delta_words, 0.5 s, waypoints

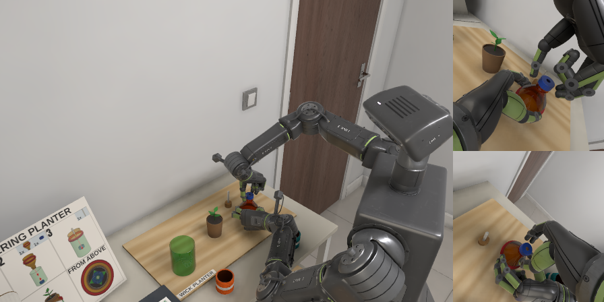R 96 868 1121, 0 100 1, 64 -1 77, 45, tips 15 17 124, 24 77 125, 6 77 125, -10 41 59, -22 40 54. L 96 936 1113, -3 46 89, 100 -2 5, 70, tips 17 -6 125, 24 -87 126, 6 -94 126, -10 -43 55, -22 -42 51. Base. Camera 982, 1 52 85, 100 -1 0

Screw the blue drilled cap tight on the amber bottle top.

R away 2 ccw 56 open 1t500499500i500501500m501500500r500500506l501499505 L right 0 tipaway 0 close 15t498489500i500503500m500506500r500500500l501501501 B500500500
